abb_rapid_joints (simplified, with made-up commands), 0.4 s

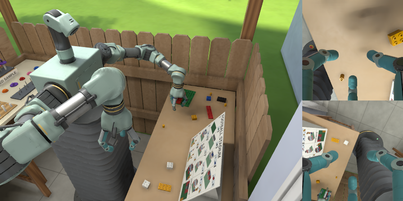R joints 128 55 -99 116 -104 125 28, 383 -269 481, -1 0 -100, -98 17 1, 60, tips 0 -38 146, 33 19 147, -33 19 146. L joints 46 62 -62 100 -138 97 27, 431 386 99, -1 -5 -100, 93 38 -3, 59, tips 0 38 146, 33 -19 147, -33 -18 146. Torso joints 483. Base. Camera 633 -645 1014, -27 72 -64, 95 31 -5
T_ROB_R: MoveAbsJ [128.3,54.5,-99.5,115.7,-104.0,124.7,28.3], v10, fine, tool0;
T_ROB_R: g_MoveTo 59.9;
T_ROB_R: Set_thumb [0.0,-38.0,146.2];
T_ROB_R: Set_index [32.6,18.9,146.6];
T_ROB_R: Set_middle [-33.2,18.9,146.2];
T_ROB_L: MoveAbsJ [46.1,62.3,-62.1,100.1,-137.7,96.6,27.0], v10, fine, tool0;
T_ROB_L: g_MoveTo 59.0;
T_ROB_L: Set_thumb [0.0,37.7,146.4];
T_ROB_L: Set_index [32.5,-18.6,146.6];
T_ROB_L: Set_middle [-32.5,-18.4,146.2];
Set_torso [483.1];
Set_base [0.0,0.0,0.0];

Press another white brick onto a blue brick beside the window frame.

T_ROB_R: MoveAbsJ [128.3,54.6,-99.4,115.7,-104.0,124.7,28.3], v10, fine, tool0;
T_ROB_R: g_MoveTo 60.1;
T_ROB_R: Set_thumb [0.0,-37.4,146.2];
T_ROB_R: Set_index [33.6,18.4,146.5];
T_ROB_R: Set_middle [-33.2,19.0,146.1];
T_ROB_L: MoveAbsJ [54.2,47.0,-74.3,103.5,-145.2,100.3,9.7], v400, fine, tool0;
T_ROB_L: g_MoveTo 59.2;
T_ROB_L: Set_thumb [0.0,37.1,146.5];
T_ROB_L: Set_index [33.0,-18.3,146.5];
T_ROB_L: Set_middle [-33.3,-18.6,146.7];
